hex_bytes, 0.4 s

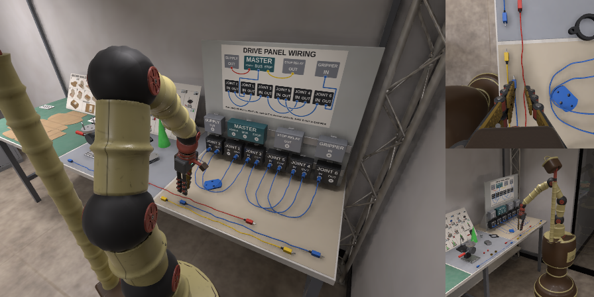R -176 649 726, -16 98 10, 47 -1 88, 24. Base. Camera 736, -1 54 84, 100 3 0

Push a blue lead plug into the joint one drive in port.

78E74893480980C7D2D1C800800800
